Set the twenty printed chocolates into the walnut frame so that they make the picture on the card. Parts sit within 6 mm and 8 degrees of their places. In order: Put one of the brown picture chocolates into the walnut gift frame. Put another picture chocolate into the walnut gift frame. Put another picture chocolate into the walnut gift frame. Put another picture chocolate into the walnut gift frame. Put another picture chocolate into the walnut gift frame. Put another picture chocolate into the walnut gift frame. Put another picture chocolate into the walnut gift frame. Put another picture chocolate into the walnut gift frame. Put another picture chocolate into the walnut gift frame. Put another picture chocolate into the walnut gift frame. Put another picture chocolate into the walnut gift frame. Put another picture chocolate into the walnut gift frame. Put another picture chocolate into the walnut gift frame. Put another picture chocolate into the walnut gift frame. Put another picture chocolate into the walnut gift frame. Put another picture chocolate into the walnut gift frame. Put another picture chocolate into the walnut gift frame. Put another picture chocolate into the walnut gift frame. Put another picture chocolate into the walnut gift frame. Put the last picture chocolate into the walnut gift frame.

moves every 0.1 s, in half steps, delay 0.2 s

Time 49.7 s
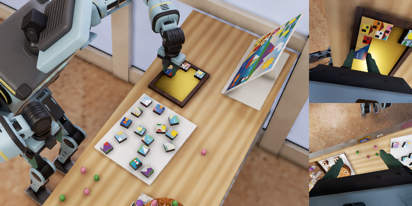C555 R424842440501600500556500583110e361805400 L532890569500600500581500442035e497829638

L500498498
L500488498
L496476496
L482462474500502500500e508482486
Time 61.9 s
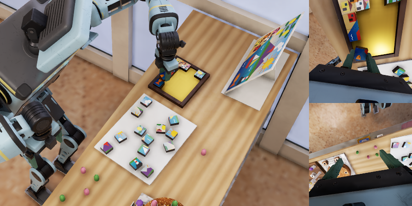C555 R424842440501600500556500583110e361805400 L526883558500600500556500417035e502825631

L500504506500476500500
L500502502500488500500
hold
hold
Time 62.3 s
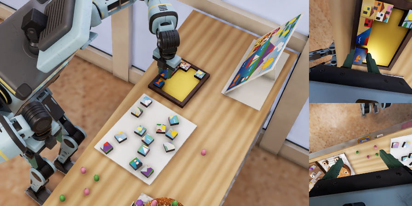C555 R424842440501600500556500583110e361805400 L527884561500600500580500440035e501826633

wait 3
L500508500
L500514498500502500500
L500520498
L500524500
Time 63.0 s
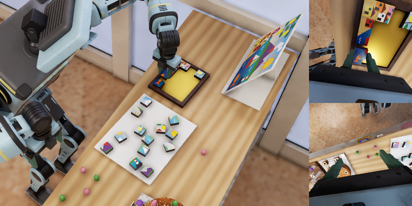C555 R424842440501600500556500583110e361805400 L527885561500600500581500441035e501827633

L498520502
L496514504
L496508502
L498504502500500500510
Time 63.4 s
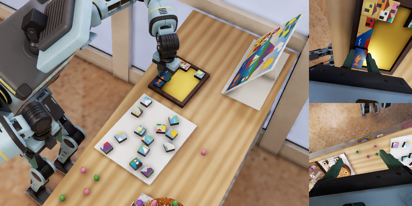C555 R424842440501600500556500583110e361805400 L527889561500600500580500441035e501828633

L500502502500500500508
hold
L500500500
L500498498
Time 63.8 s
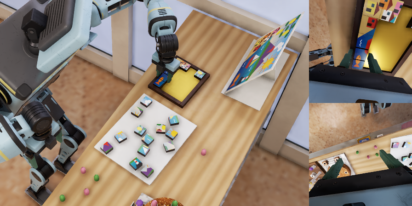C555 R424842440501600500556500583110e361805400 L526891561500600500580500441043e501828634

L500488498
L498476496
L492464470500502500500e512480478
L482456438500506500500e530470452
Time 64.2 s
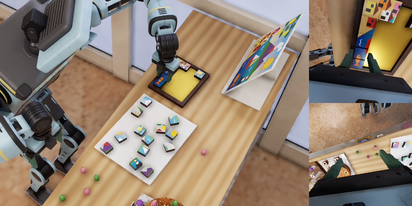C555 R424842440501600500556500583110e361805400 L526889561500600500581500441043e501828634

L474466404500518500500e544464420
L468486380500534500500e552468392
L463498370500550500500e548472380
L461500368500562500500e537476374
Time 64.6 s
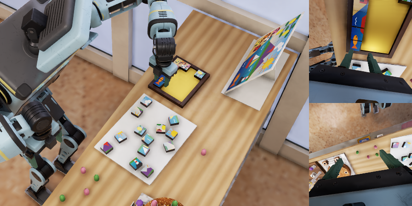C555 R424842440501600500556500583110e361805400 L522881545500600500574500433043e507822624

L461500368500566500500e527484368
L463498366498568502500e517494366
L463500368498568502500e505496366
L463504368498568500500
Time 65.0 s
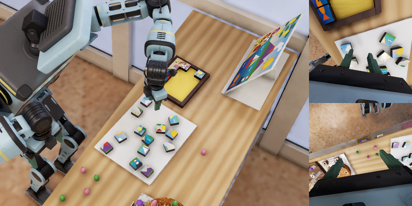C555 R424842440501600500556500583110e361806400 L515881516500600501536501407043e516817596

L461502368498568500500
L463500370498568500500
L465502376498566500500
L470504384498566500500
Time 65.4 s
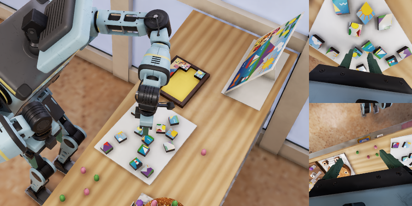C555 R424842440501600500556500583110e361805400 L507881487500600501485501401043e515818566

L474510402498562500500
L480516422498554500500
L488520448498542500500
L494520468498530500500
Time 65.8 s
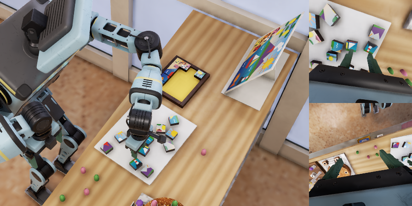C555 R424842440501600500556500583110e361805400 L500883464500600501442501419043e507822542

L500514484498518498500
L502506492498508498500
hold
hold
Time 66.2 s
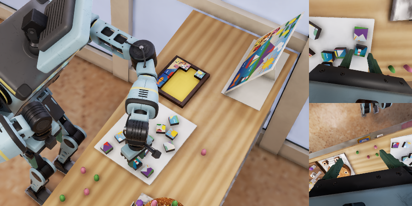C555 R424842440501600500556500583110e361805400 L499886457500600500426500432043e502825534

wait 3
L500510502
L500518504
L500520504
L500518500
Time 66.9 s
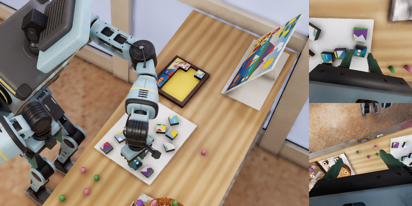C555 R424842440501600500556500583110e361805400 L499887457500600500426500432043e502826534

L500514500
L500506500500500500488
L500502500
hold
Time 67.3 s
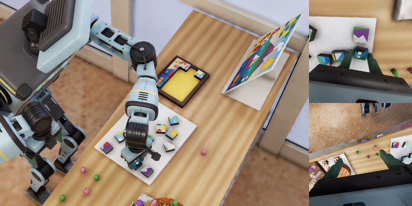C555 R424842440501600500556500583110e361806400 L499891458500600500426500432043e503828534

hold
L500500500
L500492500
L500480502
L506462514500502500500
L512450534500508500500e520466536
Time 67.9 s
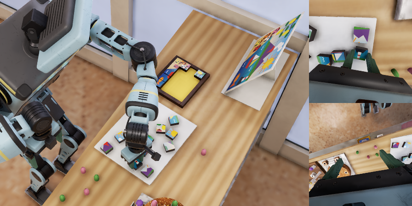C555 R424842440501600500556500583110e361806400 L499890458500600500426500432035e503827534

L524460564500526502500e536470566
L532478590500550502500e546482588
L538490602500574500500
L536498604500590500500
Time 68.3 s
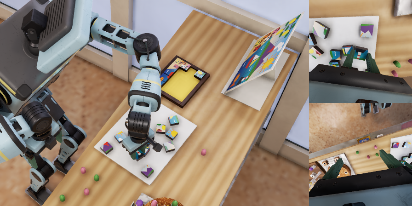C555 R424842440501600500556499583110e361805400 L501882465500600500420500440035e507822542

L536498604500596502500
L536500604500598502500
L536500604500598500500e516502600
L536502604502598500500
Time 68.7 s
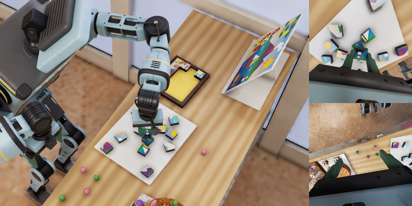C555 R424842440501600500556499583110e361805400 L509880488500600499400500498035e516822565

L536500602502600500500
L536500602500600500500
L536500600500598500500
L534500598500596502500e482504596
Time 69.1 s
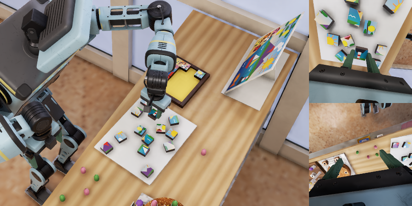C555 R424842440501600500556499583110e361805400 L517881510500600500425500566035e518823587

L532500592500594502500
L530502586500594500500
L528510576502588500500
L524512564500582500500
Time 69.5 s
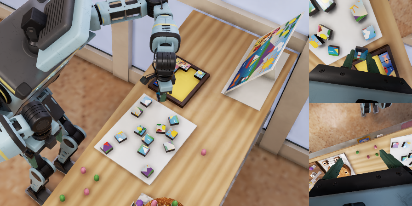C555 R424842440501600500556500583110e360805400 L524880532500600499488501599035e514825609

L516512548500566500500
L510512532500548500500
L506510516500530500500
L504506506500514500500
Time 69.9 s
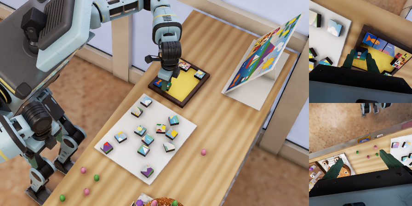C555 R424842440501600500556500583110e360805400 L528883546500600500546501589035e509828621

L502500502500506498500
hold
L500500500500500500500
hold
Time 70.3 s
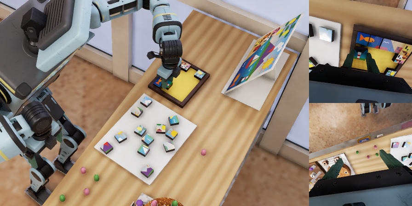C555 R424842440501600500556500583110e360805400 L529884549500600500559500581035e508829623

hold
hold
L498506498
L498514498
L500520498
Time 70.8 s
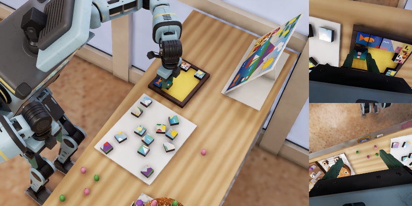C555 R424842440501600500556500583110e360805400 L529884549500600500559500581035e508829623

L500524500
L496520500
L492514500
L494508500
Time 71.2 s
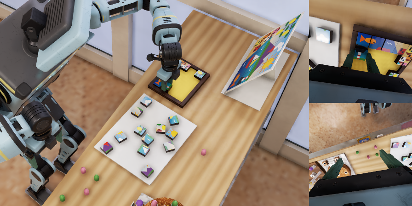C555 R424842440501600500556500583110e360805400 L529888548500600500559500581035e508830622

L496504500500500500510
L498502500500500502508
hold
hold
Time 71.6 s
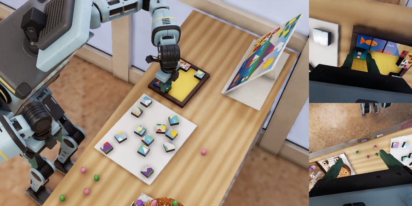C555 R424842440501600500556500583110e360805400 L528890548501600500559500581040e508831623

hold
L500494500
L498486498
L492470492500498500500e504484492
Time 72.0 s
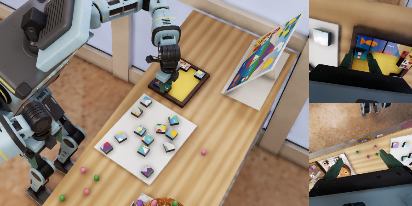C555 R424842440501600500556500583110e360805400 L528890548500600500559500581043e508831622

L482460482500492500500
L468464466500476500500
L454476452500456500500
L446488444502436500500
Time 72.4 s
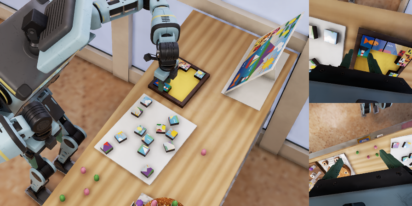C555 R424842440501600500556500583110e361806400 L526884545500600500554500584043e509829621

L444494442502422500500
L444500442500414500500e518484446
L444502444500412500500
L448504446500412500500
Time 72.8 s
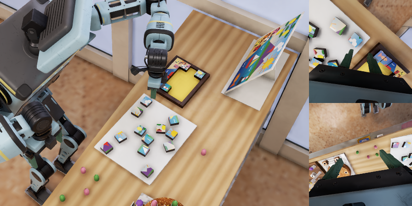C555 R424842440501600500556500583110e361805400 L514881533500600500507500600043e513827611

L452512450500414500500
L460514458500420500500
L468516468500428500500e506496460
L478516478500444500500
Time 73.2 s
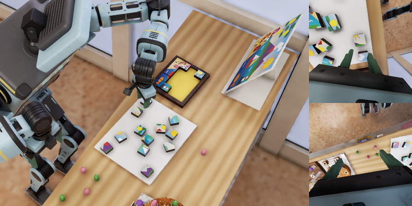C555 R424842440501600500556500583110e361805400 L503883522500600500446500584043e516825599

L486512488500460500500
L492508492498476500500
L496504496500490500500
L500502500
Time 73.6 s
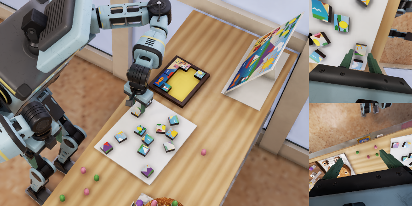C555 R424842440501600500556500583110e361805400 L499886517500600500418500558043e517825592

L500500500500500500500
hold
L500500500
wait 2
L500508502
L500518502
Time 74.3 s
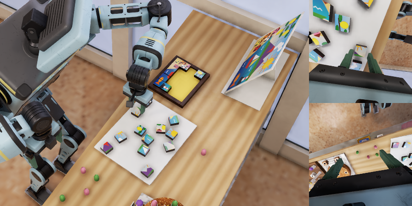C555 R424842440501600500556500583110e361805400 L499886517500600500417500556043e518825591

L500522500
L502520500
L500512500
L500506500500500500488
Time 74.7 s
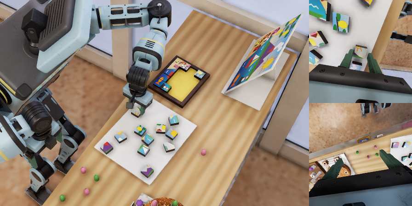C555 R424842440501600500556500583110e361805400 L499889517500600500417500556043e518827591

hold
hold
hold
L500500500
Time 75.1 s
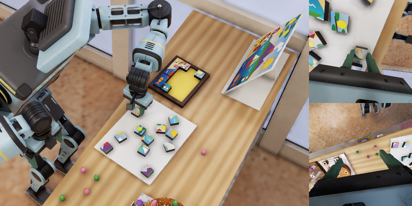C555 R424842440501600500556500583110e361805400 L499891517500600500417500556035e518827591

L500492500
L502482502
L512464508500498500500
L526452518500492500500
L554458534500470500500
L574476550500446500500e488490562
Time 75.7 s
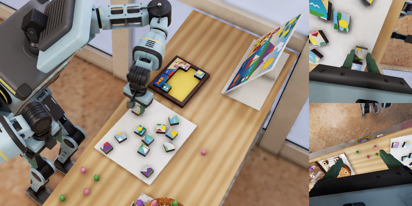C555 R424842440501600500556500583110e361805400 L500887518500600500417500555035e518826592

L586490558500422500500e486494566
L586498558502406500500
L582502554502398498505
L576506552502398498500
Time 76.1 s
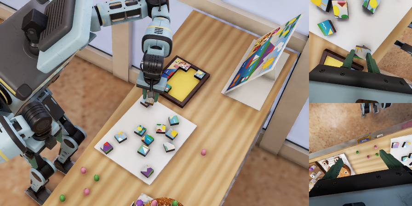C555 R424842440501600500556500583110e361806400 L514881528500600500402500520036e515823605

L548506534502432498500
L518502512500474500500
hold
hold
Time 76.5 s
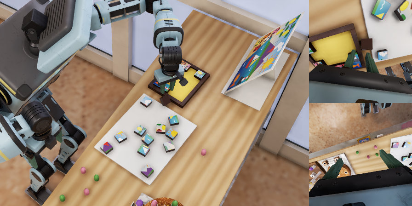C555 R424842440501600500556500583110e361806400 L529882538500600500411500454031e512826613

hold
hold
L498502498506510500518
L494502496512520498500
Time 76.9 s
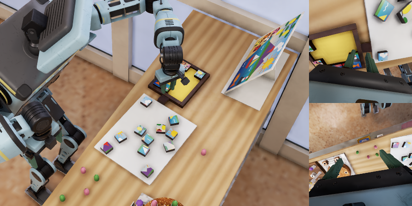C555 R424842440501600500556500583110e361806400 L529881538500600500412500453031e512826614

L492504494516526498500
L492504492518530498500
L492506494520532498500
L492504492520534498500
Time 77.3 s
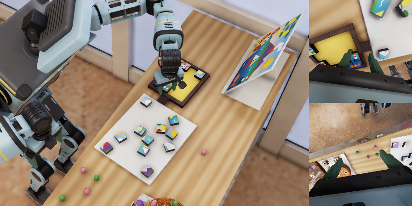C555 R424842440501600500556500583110e361806400 L528882538501600507407503464049e514825609

L492504492522538498500
L490504490524540498500
L490506490524540498500
L492504490522540496500e506486454
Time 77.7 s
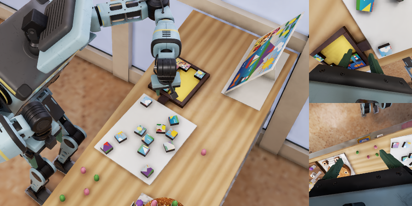C555 R424842440501600500556500583110e361806400 L527883536506597522401508491049e516824600

L492504490522540496500e502480452
Re498498500 L492502488524538498500e500472450
L492502488522536498500e496466448
L492504490522536498500e494468450
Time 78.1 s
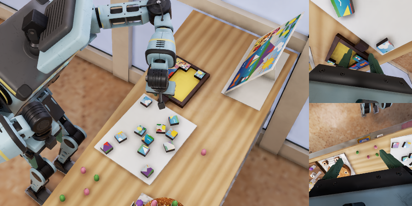C555 R424842440501600500556500583110e361806400 L525884534517592536403509522049e517821590

L494504490520534498500e494476456
L496502490518530498500
L496502492516526498500
L496502492512524498500
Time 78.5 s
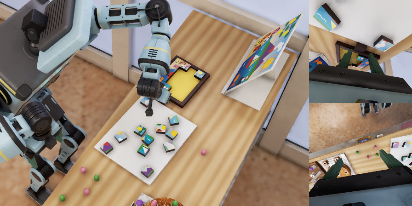C555 R424842440501600500556500583110e361805400 L523885531529585544413504549049e516815580

L496502496508514498500
hold
L500500500
hold
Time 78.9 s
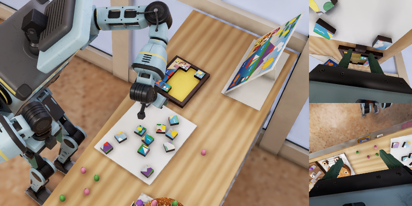C555 R424842440501600500556500583110e361805400 L522885530538580547422500563049e516814575

hold
L508512508500496500500
L514524516500494500500
L516530520500492502500
L516526520500492500500
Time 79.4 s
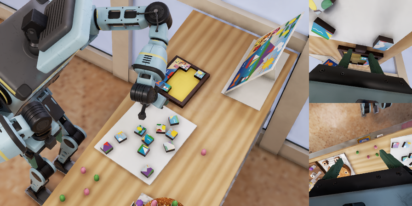C555 R424842440501600500556500583110e361805400 L524887531537580548421500561049e516815575

L512518514
L504512506500498500482
L500506502
hold
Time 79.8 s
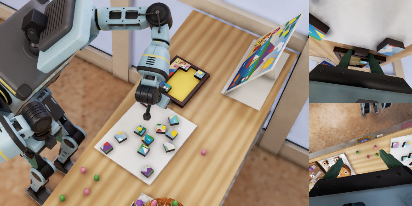C555 R424842440501600500556500583110e361805400 L526892534535580549418500558048e517818577

hold
L500498500
L500488500
L500476498
L500470498
